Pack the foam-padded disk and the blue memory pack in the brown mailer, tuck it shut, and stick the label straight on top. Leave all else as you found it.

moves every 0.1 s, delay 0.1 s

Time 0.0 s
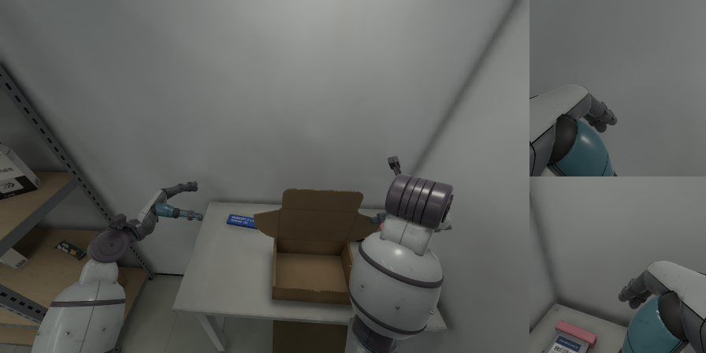C541 R597617343498591541600504496119t521486652i530630654m506630655e550659257 L443625371591523534534503406119t521513652i530370654m506370654e406653219

hold
R500492506504500499500t500503501i500497501m500496500 L501494500500500502500
R501481516510501496500t500507501i500493501m500493500 L502486501499499505500
R501473524515502494500t500510501i500490501m500490500 L503477502499498507500
R499473528517501494500t500511501i500489500m500489500 L505473503498498509500
R497474528519500495500t500510500i500490500m500489500 L506470503498498510500
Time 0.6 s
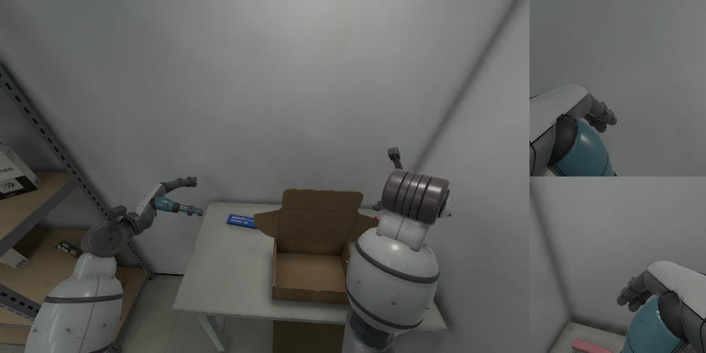C541 R598608351504584555600499495106t521495653i530620655m506622654e550659259 L444619371589530535536505407119t521513652i530370654m506370654e405652221

R495476527520500495500t500511500i500490500m500489500e514502493 L506468502498498510500
R493477525520500496500t500510500i500490500m500489500e524503489 L505468502498498511500
R492477524520499497500t500510500i500489500m500489500e532502489 L506467502498499511500
R489476523520498497500t500511500i500489500m500489500e540501490 L506467503498499511500
R487476521520497498500t500510500i500489500m500489500e547499491 L506469503498498511500
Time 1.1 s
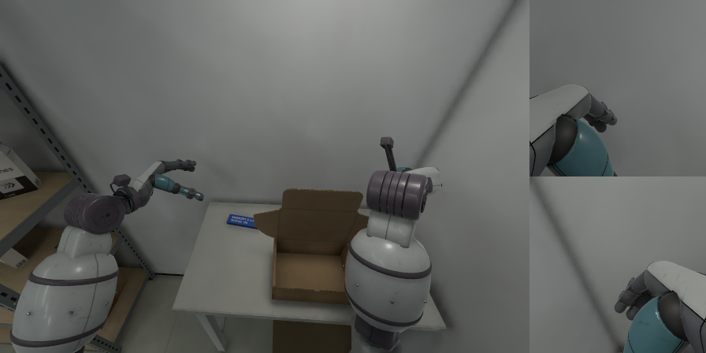C541 R594594366509560580600493494074t521510654i530604655m506605654e557659258 L447603373580548537538508408119t521514652i530370654m506370654e399648234

R485475519520496499500t500509500i500489500m500488500e549496493 L506468503499498511500
R484475517520495499500t500509500i500495500m500495500e541495495 L507467502499498511500
R482475515520495499500t500502500i500495500m500495500e522498496 L506468502498498510500
R479474513520494500500t500506499i500493499m500497499e505500496 L506468503498499510500
R477473512520493501500t500499500i500498500m500498500e508498498 L505468504498499511500
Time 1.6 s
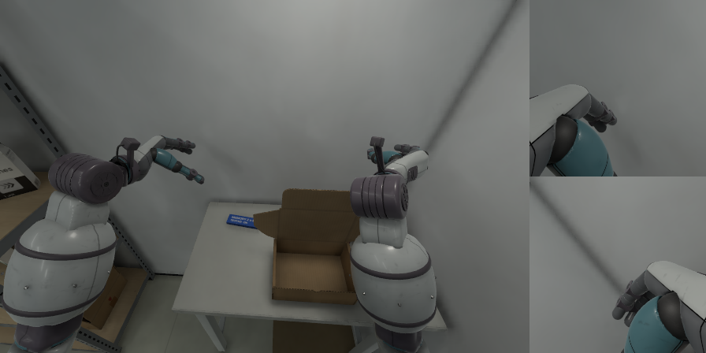C541 R585579376504528596600492498050t521522654i530592655m506593655e577657256 L449586374568563538540513409119t521514652i530370654m506370654e394640250

R477473510519493501500t500503500e510498499 L506469503498498511500
R477473507519493501500t501509499i500496499m500497500 L507472502498498510500
R476472505519492502500t500502500i500501500m500500501 L506474502498499509500
R474473503518491502500m500501500 L504479501498499507500
R473472501518490502500m500502500 L503482501499499506500
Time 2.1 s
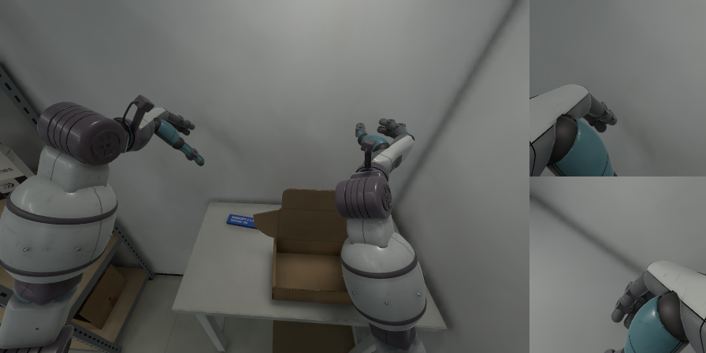C541 R572563380491494599599493509041t522528653i530588654m506590655e578657256 L452572375554575538540517410119t521514652i530370654m506370654e390627269

R472473499518490502500 L502488501
R473474497517490502500 L501495501500500502500
R472476495517489503500
R472476494517488503500e508498502
R471477492516488502500e514496504
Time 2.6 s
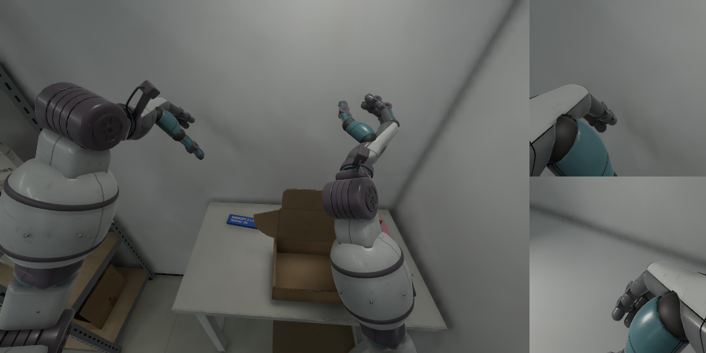C541 R556548378474464590597493525046t521525653i530591655m506592654e575657257 L452568375550578538540518410119t521514652i530370654m506370654e389622275

R472478490515488502500
R472480489515487503500
R471481487515486503500
R471482485515486502500e497501501
R472483484514486502500e505498504 L500499499
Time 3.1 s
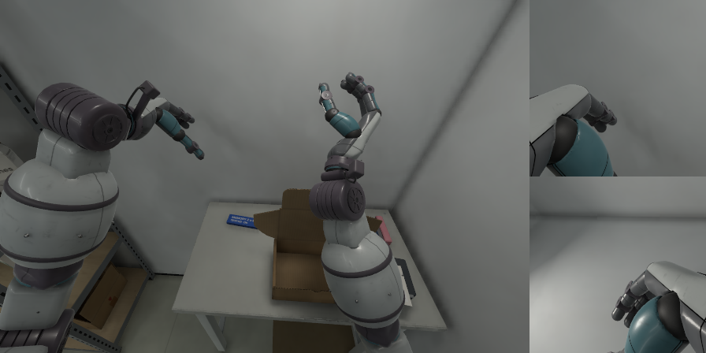C541 R540536372458441568589488544046t521525653i530591655m506592654e575657259 L452568376550578538540518410119t521514652i530370654m506370654e389622275

R474484483513486503500e499499502
R474484481513485503500e492501500 L501499500
R474487480513485502500e500500502
R474488479513485501500e500500502
R477489480511485501500e502498504
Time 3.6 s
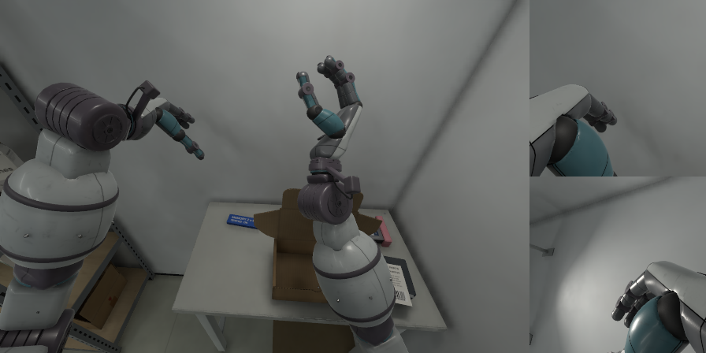C541 R526528362447427543577480561046t521525653i530591655m506592654e574657260 L452568375550578538540518410119t521514652i530370654m506370654e389622275

R481491483509487501500e506497505
R488495488507491501500
R495498495
R499500499
hold
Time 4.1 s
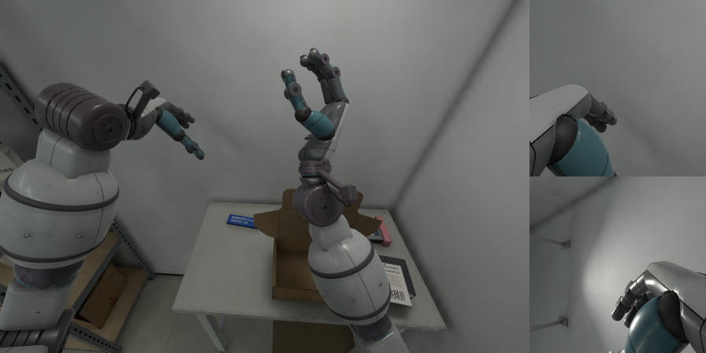C541 R517524354443421522565472571046t521525653i530591655m506592654e575656262 L452568375550578538540518410119t521514652i530370654m506370654e389622275

hold
hold
B500500499
B497501493
B491503482
B485505469
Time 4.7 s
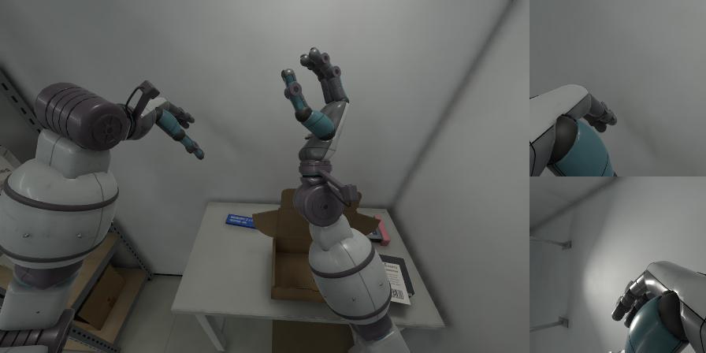C541 R517524353443421522565472571046t521525653i530591655m506592654e575656262 L452569375550578538540518410119t521514652i530370654m506370654e389622274

B480507457
B475508446
B471510437
B468512431
B466513426
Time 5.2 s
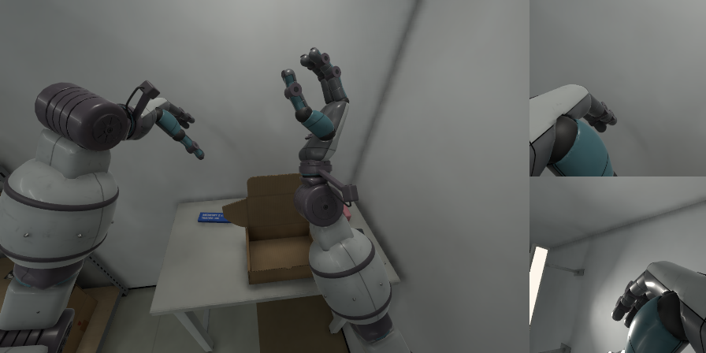C541 R517524353443421522565472571046t521525653i530591655m506592654e574656265 L452568375550578538540518410119t521514652i530370654m506370654e388622274

B464513423
B464513421
B465513423
B466513426
B469512432
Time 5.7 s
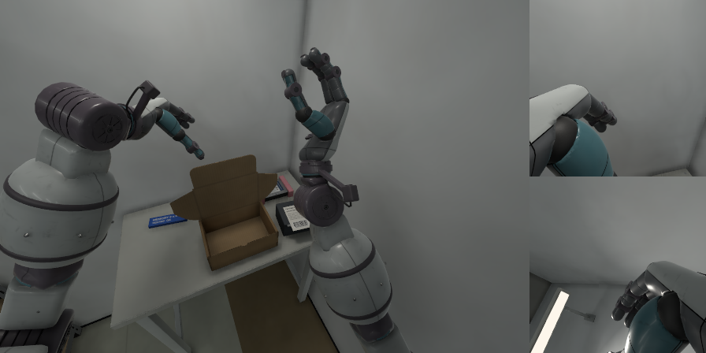C541 R517524353443421521565472571046t521525653i530591655m506592654e574656266 L452568376550578538540518410119t521514652i530370654m506370654e387622274

B472510439
B476508449
B481506459
B487504470
B493503483
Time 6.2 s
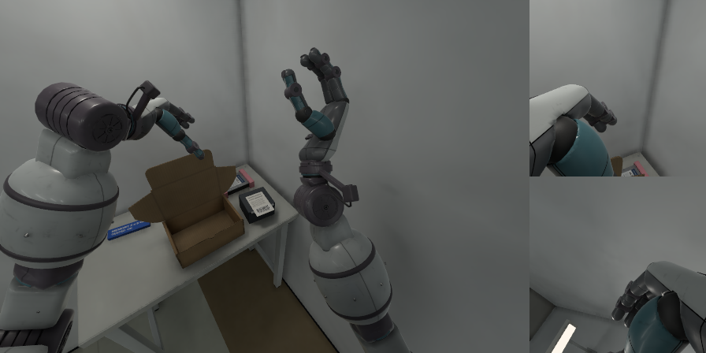C540 R517524353443421521565472571046t521525653i530591655m506592654e575656264 L452568376550578538540519410119t521514652i530370654m506370654e388622276

hold
hold
hold
hold
hold
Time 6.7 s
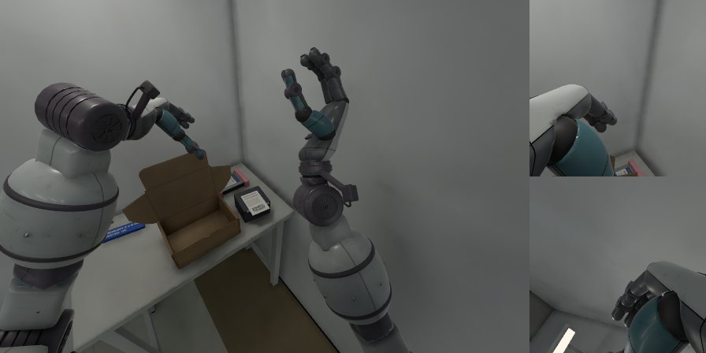C541 R517524353443421522565472571046t521525653i530591655m506592654e575656262 L452568375550578538540518410119t521514652i530370654m506370654e390622275

hold
hold
hold
hold
hold
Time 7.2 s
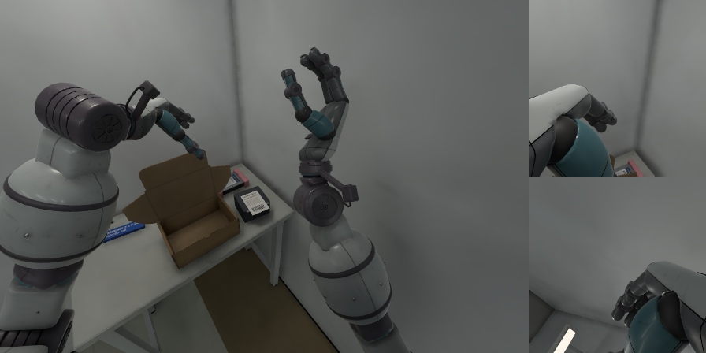C541 R517524353443421522565472571046t521525653i530591655m506592654e575656262 L452568375550578538540518410119t521514652i530370654m506370654e389622275

L506511511499499502500
L512522524498499503500
L517531533498498505500
L518533536498497506500
L518536536498497507500
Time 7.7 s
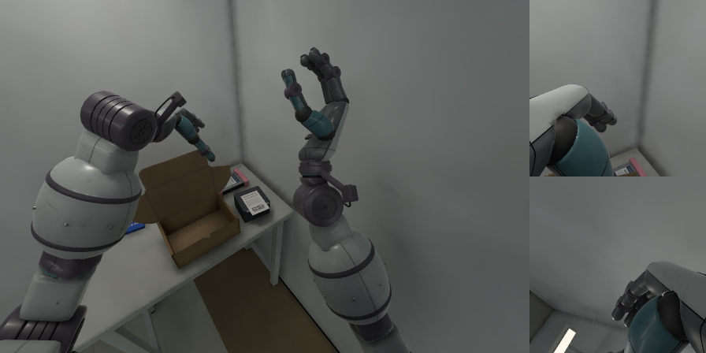C541 R517524354443421522565472571046t521525653i530591655m506592654e575656262 L456576384546581537540518410119t521514652i530370654m506370654e393623278

L517536536499496508500
L516536535499495508500
L515536535499495509500
L514538535498495510500e517497514
L513540535498495510500e518496515
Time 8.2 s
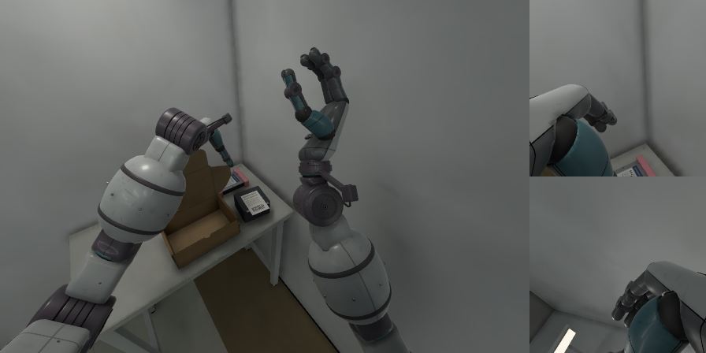C541 R517524353443421522565472571046t521525653i530591655m506592654e575656262 L465598405529589536544521413119t521514652i530370654m506370654e404623285

L510540535497494510500e521495516
L508541534496494511500e524494518
L505540534495493511500e525491520
L503542533493493511500e526489521
L500543533491494510500e527485523
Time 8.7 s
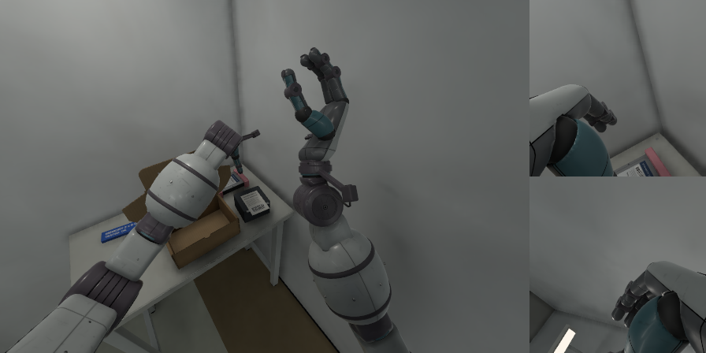C541 R517524353443421522565472571046t521525653i530591655m506592654e575656262 L468620423508595529549522416119t521514652i530370654m506370654e415619295

L497543532489494510500
L493544530488494509500
L491544528487495508500
L488543526486496507500
L488540523486498506500e532465526
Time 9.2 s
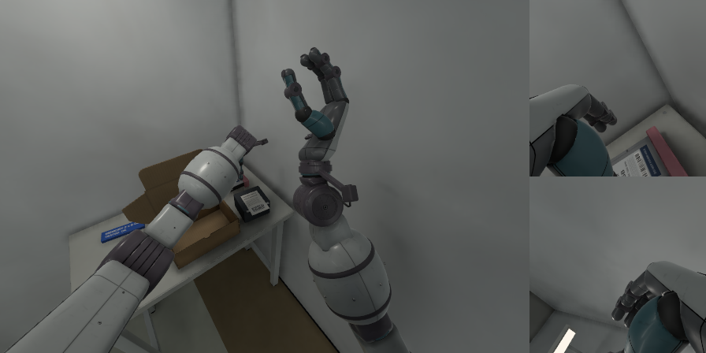C541 R517524353443421522565472571046t521525653i530591655m506592654e575656262 L464643438491599506555510417119t521514652i530370654m506370654e432609308

L490536516489499504500e523464523
L491530511492499503500e518468518
L494518505496499501500e511480511
L497507502
hold
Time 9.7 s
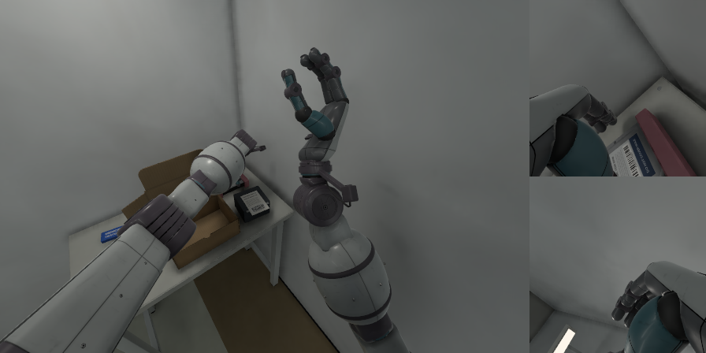C541 R517524353443421522565472571046t521525653i530591655m506592654e575656262 L459659444485598489557499418119t521514652i530370654m506370654e445592318

hold
L500511500
L500522500e505498501
L501527499e506496502
L499520501e506495503
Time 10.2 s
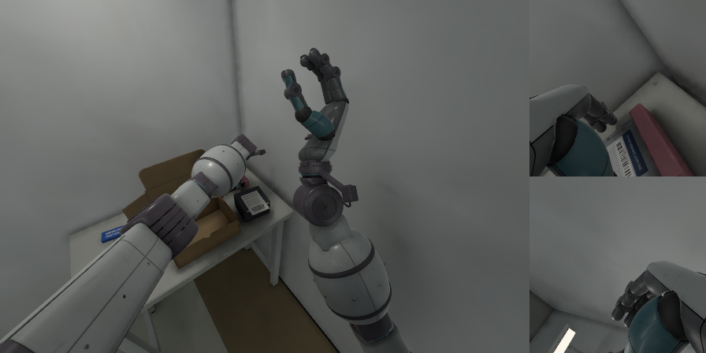C541 R517524354443421522565472571046t521525653i530591655m506592654e575656262 L459665444485598490557500418119t521514652i530370654m506370654e446592319

L500512500e505498502
Le501500500
hold
hold
hold
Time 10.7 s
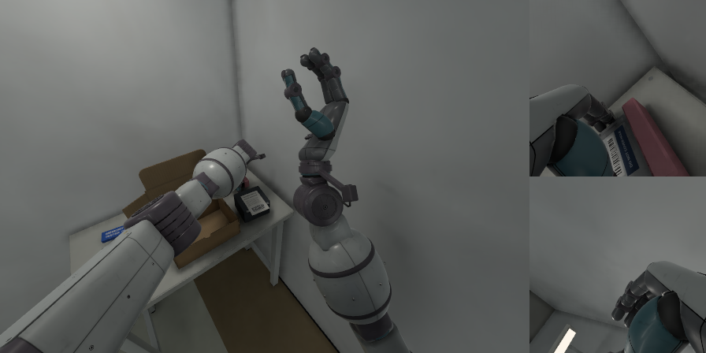C541 R517524354443421522565472571046t521525653i530591655m506592654e575656262 L459669445486598490557500418119t521514652i530370654m506370654e448591320

hold
L500500500500500501500t500497501i500503501m500503500
L500500500t500494501i500507501m500507500
Lt500490501i500510501m500510500e500495503
L500500501500500499500t500489501i500510500m500511500
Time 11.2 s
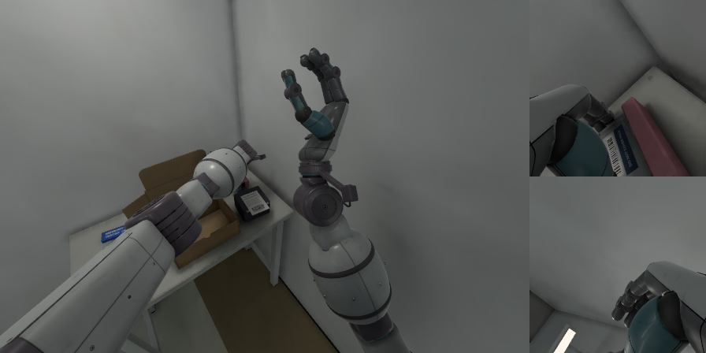C541 R517524354443421522565472571046t521525653i530591655m506592654e575656262 L459669444485598490557500418114t522509653i530376655m506374654e448591320

Lt500489500i500498500m500511500
L500500500t500496500i500499500m500501500
Lt500492501i500506501m500501500
Lt500479502i500518501m500506500
Lt501466500i500523501m500512500
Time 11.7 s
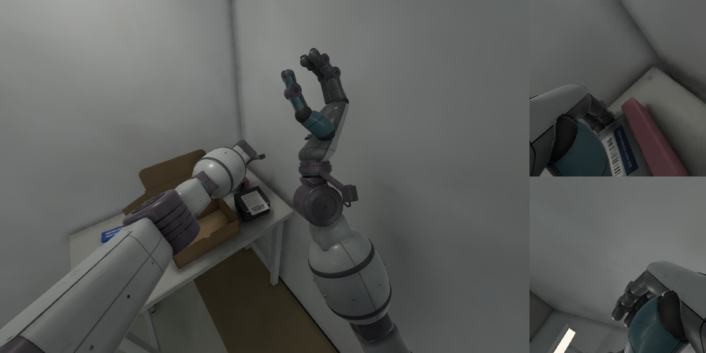C541 R517524354443421522565472571046t521525653i530591655m506592654e575656262 L459669445485598490557500418099t522500653i530382655m506381654e448590320

Lt501466500m500512500
Lt501465499i499523501m500513500
L500497500
L501487500e486495502
L502474500501500500500e475487505
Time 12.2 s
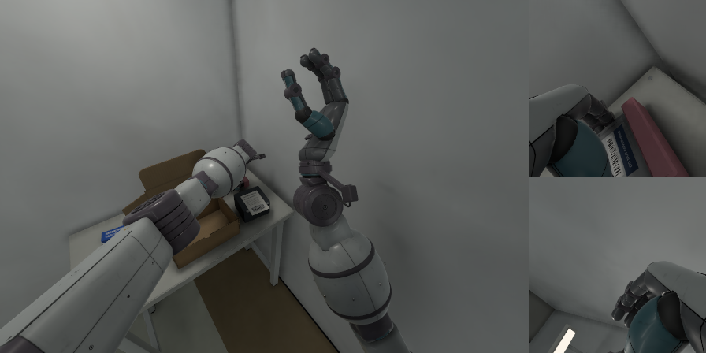C541 R517524354443421522565472571046t521525653i530591655m506592654e575656262 L459669444486598490557500418096t521499654i530383655m506383655e448590320

L505461499502500498500e469482504
L509453497503500496500e469484502
L510449497503500495500e473486501
L510450498502500495500e478486502
L508449500502500496500e483484503
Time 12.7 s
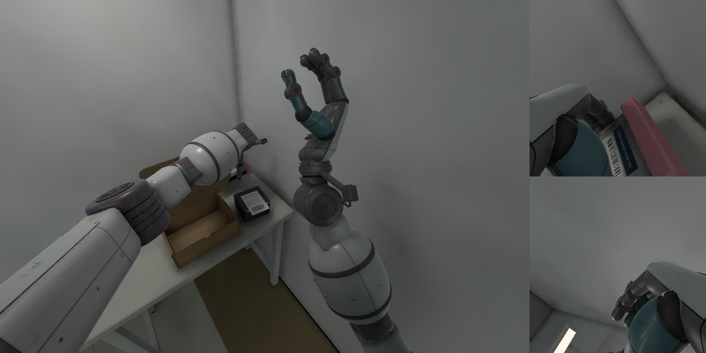C541 R517524354443421522565472571046t521525653i530591655m506592654e576656262 L463648444491599495557501418096t522499654i530383655m506383655e433583321

L505449501502500496500e486482504
L503447502502500496500e488480504
L503448500501500497500e491480504
L505449498501500497500e491481504
L508450494502500497500e490482503
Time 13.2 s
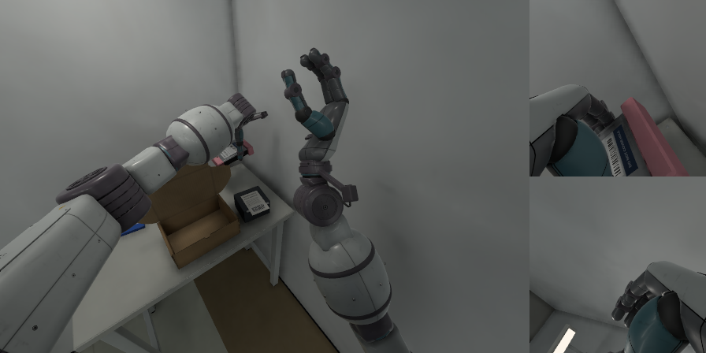C541 R517524354443421522565472571046t521525653i530591655m506592654e576656262 L466621444497600499557501418096t522499654i530383655m506383655e425574322

L513456486502499497500e488488500
L518463477502500497500e487494498
L524475468501500497500e487502496
L527484463501500497500e488506495
L529493461501500498500e491510495
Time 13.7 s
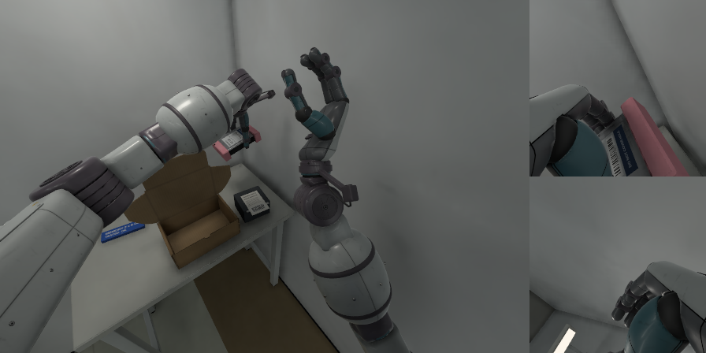C541 R517524353443421522565472571046t521525653i530591655m506592654e575656262 L474603435503600504557501418096t522499654i530383655m506383655e417570321

L528498460501500498500e493512494
L526502458500500498500e493514493
L522504456500500497500e492516492
L513510455501500497500e485521488
L502515456501500497500e478524483
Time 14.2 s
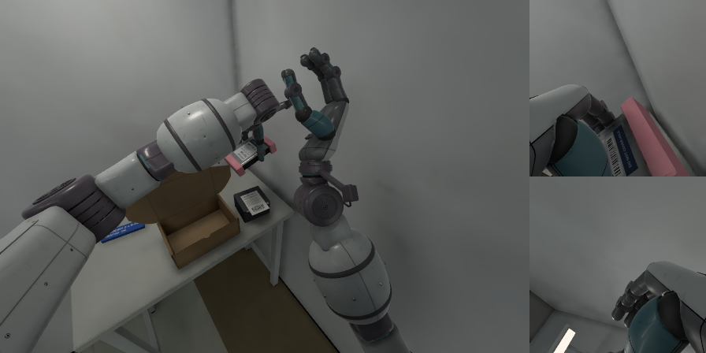C541 R517524354443421522565472571046t521525653i530591655m506592654e575656262 L489603411508599508557502418096t522499654i530383655m506383655e412577318

L490522458501500497500e471525478
L479525463501501497500e465524473
L471529467501502499500e461521469
L466530470501504501500e459517467
L463529472501503502500e460513467
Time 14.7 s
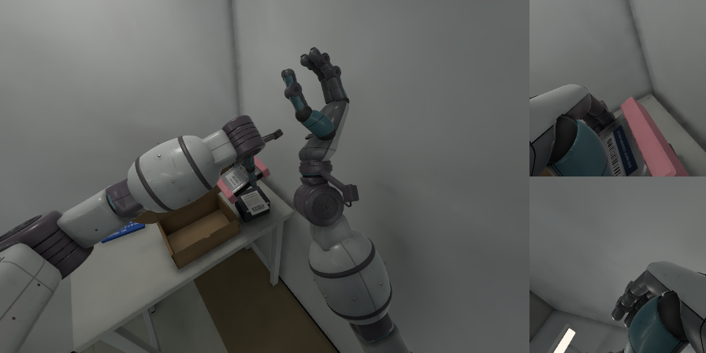C541 R517524353443421522565472571046t521525653i530591655m506592654e575656262 L481616391512599512555504417096t522499654i530383655m506383655e396590305

L461529473499502503500e463510468
L461526473497499504500e469506470
L461524475495497504500e473503474
L461523476493496505500e477501478
L462523478491495506500e482500482
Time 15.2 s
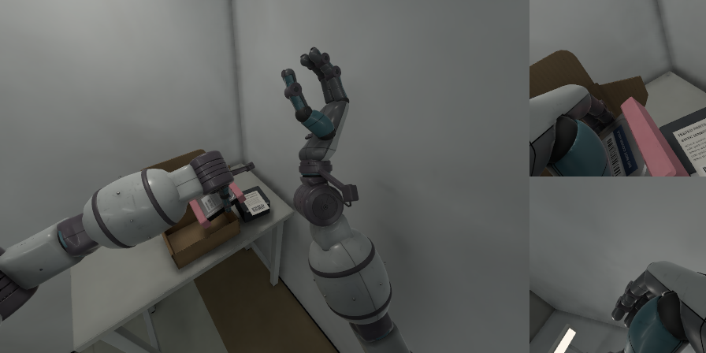C541 R517524354443421522565472571046t521525653i530591655m506592654e575656262 L459631377506599509555504417096t522499654i530383655m506383655e377595288

L467515484493496505500e486497487
L475509490494497504500e490496491
L486505494496498503500e495498497
L496499498
hold
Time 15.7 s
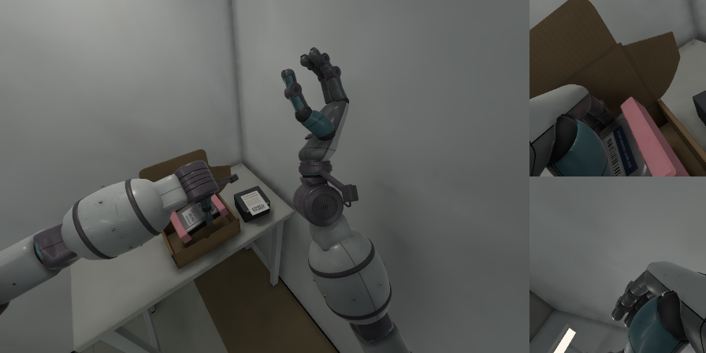C541 R517524353443421522565472571046t521525653i530591655m506592654e575656262 L446638370499600499560500420096t522499654i530383655m506383655e370594281

hold
hold
hold
L499509503498500502500
L498520506497500504500
L499526507496500505500
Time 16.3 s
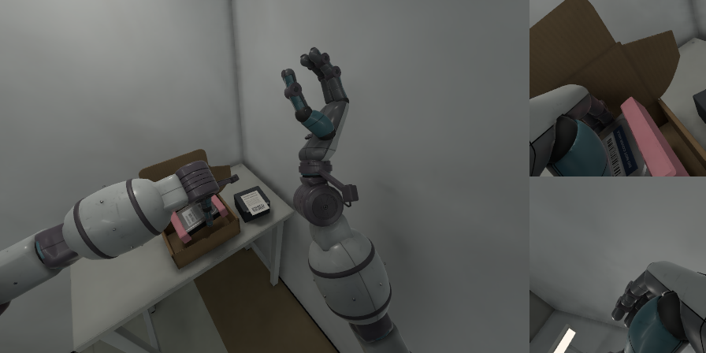C541 R517524353443421522565472571046t521525653i530591655m506592654e575656262 L446639370498600498560500420096t522499654i530383655m506383655e371595282

L499524506497500505500
L499523505497500505500e509504507
L499524505497500505500e509503507
L499524504498500504500e509506504
L499524502498500503500e507508500
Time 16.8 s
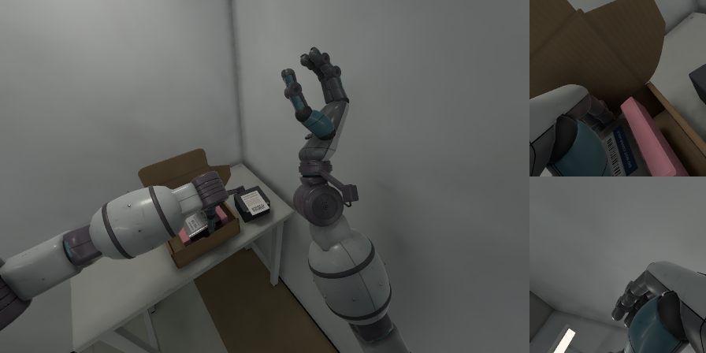C541 R517524353443421522565472571046t521525653i530591655m506592654e575656262 L445653373489599491560500420096t522499654i530383655m506383655e376598285

L500525500e505509499
L501524500e504508498
L501521500e504507498
L500515500
L500509499
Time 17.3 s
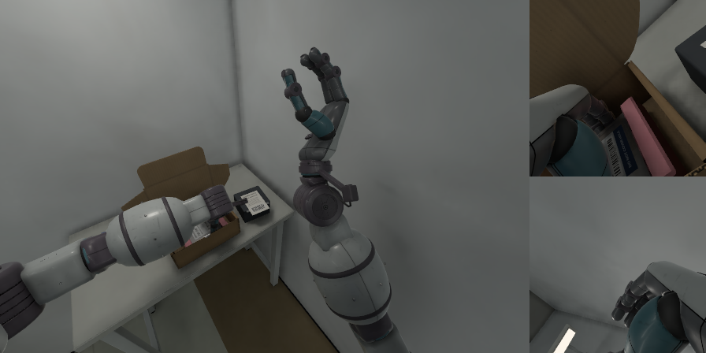C541 R517524353443421522565472571046t521525653i530591655m506592654e575656262 L445665374486598489560500420096t522499654i530383655m506383655e379603285

hold
hold
hold
L500500500499500501500t500482501i500512501m500506500
Lt500501500i500501500m500501500
Li500499500m500499500
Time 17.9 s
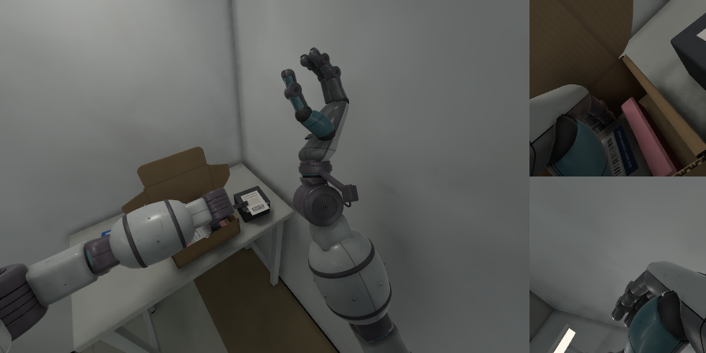C541 R517524354443421522565472571046t521525653i530591655m506592654e575656262 L444669374485598489560500420096t521499654i530383655m505383655e380604285

L500498500501501499500
L500488500t500501500i500499500m500499500
L500476500m500498500
L500466501t500503500i500497500m500496499e495486506
L500466500i500498500e495485507
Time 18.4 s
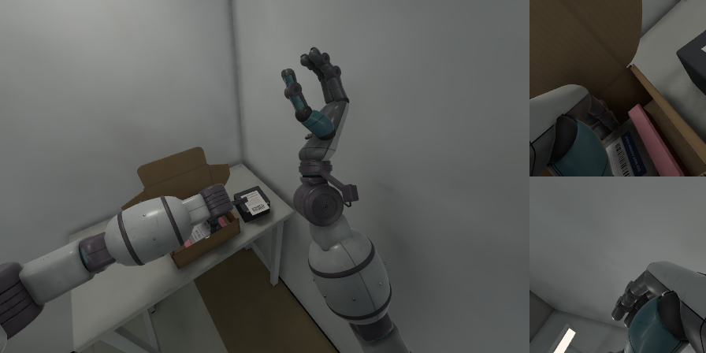C541 R517524353443421521565472571046t521525653i530591655m506592654e575656262 L445662374486599490560501420101t522502654i530381655m505381655e379602285

L501466499i500499500e496486507
L502466497m500498500
L503463494
L503461490500500499500t500501500
L499456485501501496500t500502500i500499500e486484496
